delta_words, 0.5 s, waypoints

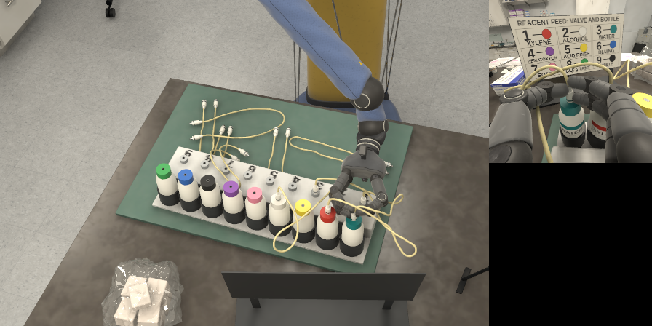R 154 1373 965, -29 16 -94, -94 12 31, 1, tips 0 -14 159, 15 4 161, -15 14 161. Base. Camera 1548, -6 77 64, 100 8 0

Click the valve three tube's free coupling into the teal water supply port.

R down 1 away 1 ccw 1 tipright 1 open 24t500489500i500520499m500509499 B500500500
